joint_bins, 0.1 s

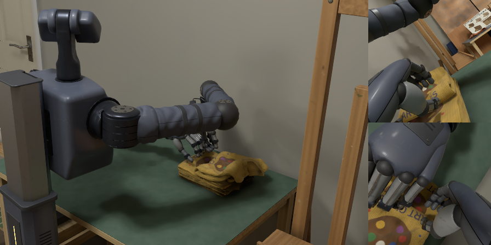R joints 87 22 -93 75 88 -87 -42, 572 -131 94, 5 -61 -79, -8 78 -62, 23, tips 16 30 123, 21 67 125, 4 70 125, -12 70 122, -28 72 109. L joints 50 24 -71 96 115 -23 -62, 462 -140 95, 6 -70 -71, -6 70 -71, 30, tips 15 -25 124, 21 -70 125, 4 -70 125, -12 -70 121, -28 -72 109. Torso joints 648. Base. Camera -672 -1185 858, 66 64 -38, 70 -71 3

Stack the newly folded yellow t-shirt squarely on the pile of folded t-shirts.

127 129 128 128 127 129 128 79 128 128 128 128 128 128 128 128 128 128 128 128 128 128 128 127 126 128 126 128 128 127 81 128 128 128 128 128 128 128 128 128 128 128 128 128 128 128 128 128 128 128
